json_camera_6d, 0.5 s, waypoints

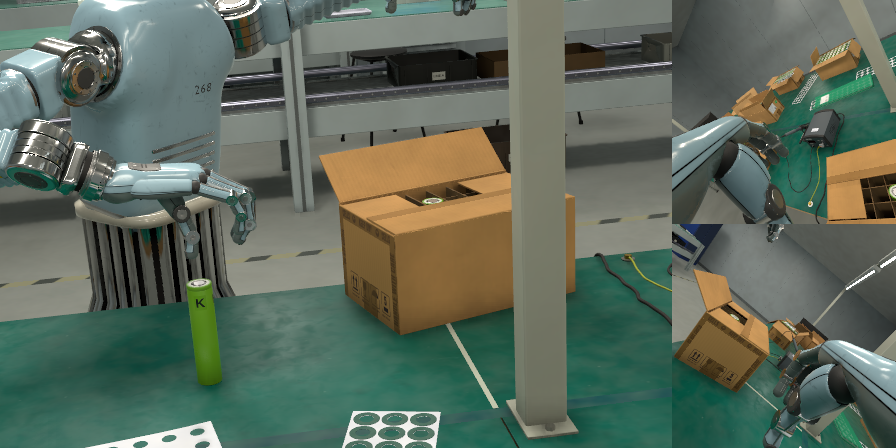R -161 19 1420, 30 89 34, 93 -35 11, 46, tips 16 58 128, 25 120 128, 6 121 128, -11 121 123, -28 124 106. L 142 -347 1725, 7 95 30, -79 -14 60, 108, tips 16 -23 126, 25 -155 127, 6 -155 127, -11 -156 122, -28 -156 103. Camera 631, -7 -95 -30
{"right": {"position": [-0.161, 0.019, 1.420], "rotation": [-0.222, -0.282, 0.933, 0.929, -0.353, 0.114], "gripper": 0.046, "thumb": [0.016, 0.058, 0.128], "index": [0.025, 0.120, 0.128], "middle": [0.006, 0.121, 0.128], "ring": [-0.011, 0.121, 0.123], "little": [-0.028, 0.124, 0.106]}, "left": {"position": [0.142, -0.347, 1.725], "rotation": [-0.615, 0.280, -0.737, -0.785, -0.137, 0.604], "gripper": 0.108, "thumb": [0.016, -0.023, 0.126], "index": [0.025, -0.155, 0.127], "middle": [0.006, -0.155, 0.127], "ring": [-0.011, -0.156, 0.122], "little": [-0.028, -0.156, 0.103]}}

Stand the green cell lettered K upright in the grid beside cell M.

{"right": {"position": [-0.184, 0.045, 1.404], "rotation": [-0.210, -0.287, 0.935, 0.935, -0.339, 0.107], "gripper": 0.046, "thumb": [0.016, 0.058, 0.128], "index": [0.025, 0.121, 0.128], "middle": [0.006, 0.121, 0.128], "ring": [-0.011, 0.121, 0.123], "little": [-0.028, 0.124, 0.106]}, "left": {"position": [0.142, -0.347, 1.725], "rotation": [-0.615, 0.282, -0.737, -0.786, -0.136, 0.603], "gripper": 0.108, "thumb": [0.016, -0.023, 0.126], "index": [0.025, -0.155, 0.127], "middle": [0.006, -0.155, 0.127], "ring": [-0.011, -0.156, 0.122], "little": [-0.028, -0.156, 0.103]}}
